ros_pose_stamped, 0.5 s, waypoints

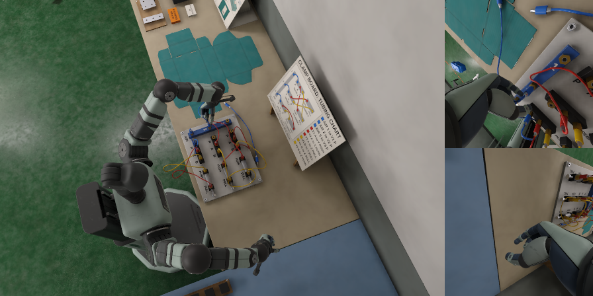R 497 -344 940, 63 -38 -67, -18 78 -60, 13, tips 13 22 105, 13 58 106, 5 36 62, -8 34 56. L 427 308 908, -28 -70 -66, 34 -72 61, 12, tips 12 -22 105, 13 -57 105, 5 -37 62, -8 -34 55. Base. Camera 316 -376 2408, 8 33 -94, 94 -33 -4
right_pose: {position: {x: 0.4965, y: -0.3438, z: 0.9402}, orientation: {x: -0.191, y: 0.895, z: -0.274, w: 0.296}}
right_gripper: {position: 0.0127}
right_thumb: {thumb_x: 0.0127, thumb_y: 0.0217, thumb_z: 0.1047}
right_index: {index_x: 0.0130, index_y: 0.0576, index_z: 0.1056}
right_middle: {middle_x: 0.0054, middle_y: 0.0363, middle_z: 0.0623}
right_ring: {ring_x: -0.0081, ring_y: 0.0336, ring_z: 0.0557}
left_pose: {position: {x: 0.4273, y: 0.3081, z: 0.9081}, orientation: {x: 0.905, y: 0.108, z: -0.197, w: 0.361}}
left_gripper: {position: 0.0124}
left_thumb: {thumb_x: 0.0122, thumb_y: -0.0219, thumb_z: 0.1045}
left_index: {index_x: 0.0127, index_y: -0.0573, index_z: 0.1053}
left_middle: {middle_x: 0.0054, middle_y: -0.0365, middle_z: 0.0621}
left_ring: {ring_x: -0.0081, ring_y: -0.0337, ring_z: 0.0553}
base: {forward: 0.0000, left: 0.0000, turn_left: 0.000}

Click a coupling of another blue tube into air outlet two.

right_pose: {position: {x: 0.4966, y: -0.3438, z: 0.9400}, orientation: {x: -0.191, y: 0.895, z: -0.274, w: 0.297}}
right_gripper: {position: 0.0131}
right_thumb: {thumb_x: 0.0127, thumb_y: 0.0219, thumb_z: 0.1044}
right_index: {index_x: 0.0122, index_y: 0.0576, index_z: 0.1060}
right_middle: {middle_x: 0.0054, middle_y: 0.0362, middle_z: 0.0615}
right_ring: {ring_x: -0.0081, ring_y: 0.0343, ring_z: 0.0560}
left_pose: {position: {x: 0.4295, y: 0.3058, z: 0.9042}, orientation: {x: 0.905, y: 0.108, z: -0.197, w: 0.361}}
left_gripper: {position: 0.0126}
left_thumb: {thumb_x: 0.0125, thumb_y: -0.0224, thumb_z: 0.1045}
left_index: {index_x: 0.0125, index_y: -0.0576, index_z: 0.1058}
left_middle: {middle_x: 0.0053, middle_y: -0.0366, middle_z: 0.0624}
left_ring: {ring_x: -0.0081, ring_y: -0.0337, ring_z: 0.0554}
